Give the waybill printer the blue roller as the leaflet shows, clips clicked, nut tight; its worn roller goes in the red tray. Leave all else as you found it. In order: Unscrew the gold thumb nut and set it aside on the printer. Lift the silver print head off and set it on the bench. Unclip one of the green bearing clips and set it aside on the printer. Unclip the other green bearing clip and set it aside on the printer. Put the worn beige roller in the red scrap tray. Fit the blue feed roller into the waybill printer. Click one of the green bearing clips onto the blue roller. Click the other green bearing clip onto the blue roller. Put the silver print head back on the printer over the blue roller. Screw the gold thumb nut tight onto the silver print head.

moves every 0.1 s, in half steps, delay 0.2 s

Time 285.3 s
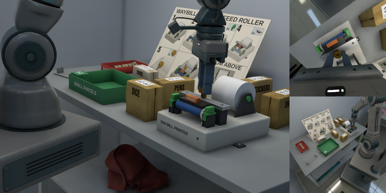C516 R541573514500600500492500600027e472461506

R502502499498628501500
R500502500498628501500
R500502500498630501500
R500502500498630501500
R500502500498630501500e500504517
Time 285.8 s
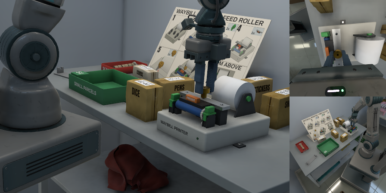C516 R540573514500600501586500551027e471461510

R500502500498630501500
R500500500498624501500
R500500500500596500500
R500500500500562500500
R500500500500530500500
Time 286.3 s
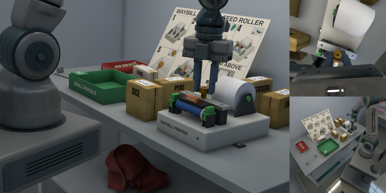C516 R540573514500600500584500445027e470462515

R500500500500512500500
hold
hold
R500500500500498500510
hold
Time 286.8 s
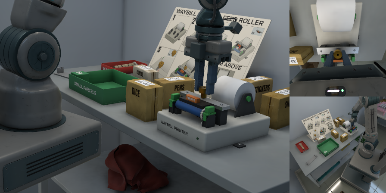C516 R540573514500600500564500423027e470462517

hold
hold
R500500500500498500500
R502500499500484500500
R502498499500462500500
R500498500500426500500
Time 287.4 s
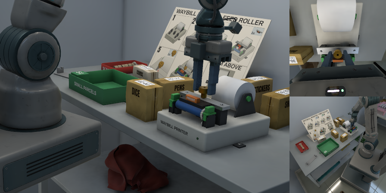C516 R540573514500600500565500424037e470462517

R500498500500394500500
R500500500500376500500
R500500500500372500500
R500500500501372502500
R500500500501372502500
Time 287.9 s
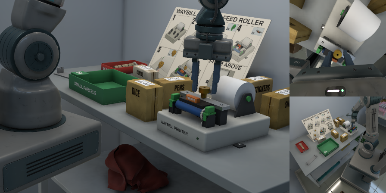C516 R541573514500600500599500483037e470462513

R500500500500372500500
R500500500500372500500
R500500500500372500500
R500500500501372502500
R500500500501372502500
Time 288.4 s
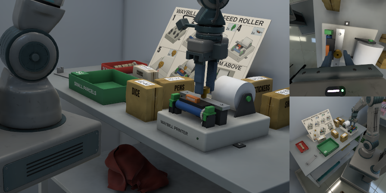C516 R540573514500600500558500581037e471461508

R500500500500372500500
R500500500502372499500
R498500501500372500500
R500500500500372500500
R501500502500372500500
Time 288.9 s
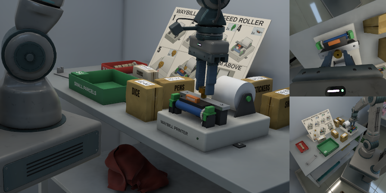C516 R541573514500600500452500588037e472461504

R500500500501372502500
R500500500501372502500
R500500500500372500500
R500500500502374499500
R499500498502374499500
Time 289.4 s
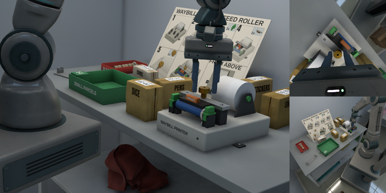C516 R540573514500600500400500495037e473461500

R499500498500378500500
R500500500500406500500
R501498502500442500500
R500500500500470500500
R500500500500486500463
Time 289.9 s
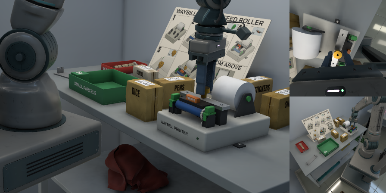C516 R540573514500600500453500412037e473461496

hold
hold
hold
R500500500500504500500
R500500500500518500500
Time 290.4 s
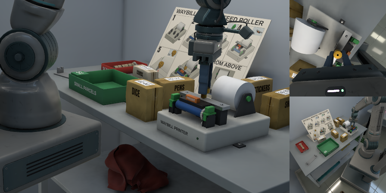C516 R540573514500600500466500406027e473461496

R500500500500538500500
R500500500500574500500
R500500500500606500500
R500500500500624500500
R500500500500628500500
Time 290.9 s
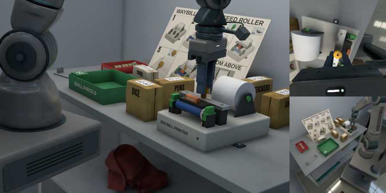C516 R540573514500600500434500425027e473461497

R500500500500628500500
R500500500498628501500
R500500500498628501500
R500500500498628501500
R500500500500628500500
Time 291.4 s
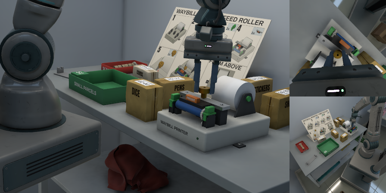C516 R540573514500600500403500526027e472461501

R502500499500628500500
R502500499498628501500e499500509
R502500499498628501500
R502500499498628501500
R502500499497628499500
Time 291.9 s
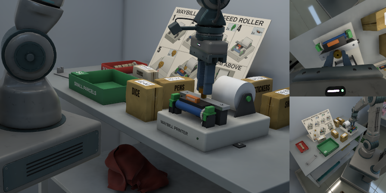C516 R540573514500600500481500598027e472461505

R502500499497628499500
R502500499498628501500
R502500499498628501500
R502500499498628501500
R502500499498628501500
